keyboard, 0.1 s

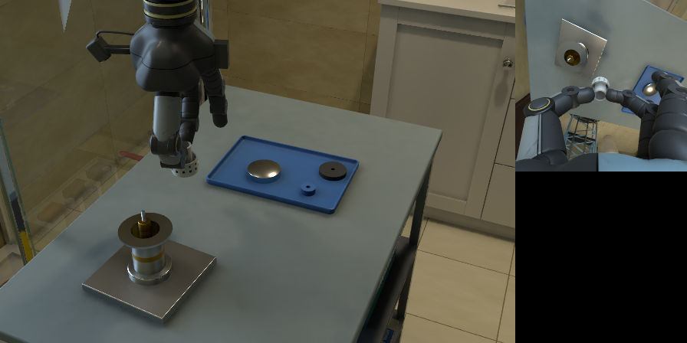R -98 445 700, 1 100 0, 14 0 99, 16, tips 0 -22 158, 30 94 176, 0 17 160, -30 95 176. Camera 1462, 0 57 82, 100 0 0

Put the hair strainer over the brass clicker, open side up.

> a11 f2 s15 q2 x15
